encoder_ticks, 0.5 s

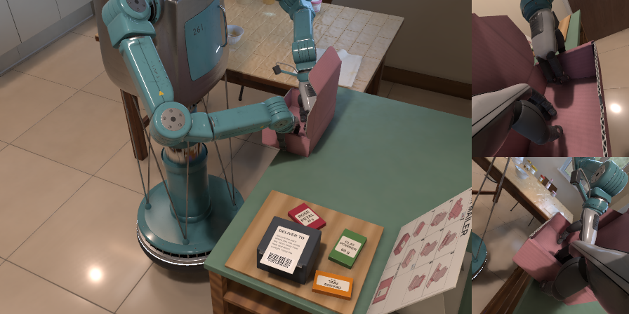R joints 48 32 -65 90 77 -56 -46, 427 -67 820, 0 2 -100, 5 100 3, 23, tips 15 34 123, 21 71 125, 4 72 124. L joints 56 31 -81 99 42 -55 26, 440 57 820, -8 8 -99, -69 71 11, 22, tips 16 -28 124, 21 -65 126, 4 -66 125. Torso joints 345. Base. Camera 832 -1138 1780, -36 66 -66, 89 46 -2
2592,2409,1303,3070,2927,1411,1528,23,15,34,123,21,71,125,4,72,124,2681,2401,1131,3175,2526,1420,2343,22,16,-28,124,21,-65,126,4,-66,125,345,0,0,2048

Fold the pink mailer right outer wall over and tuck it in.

2581,2423,1320,3073,2962,1422,1494,1,18,55,116,20,54,121,4,64,123,2675,2395,1122,3159,2524,1417,2339,29,15,-29,124,21,-78,128,4,-66,125,344,0,0,2048
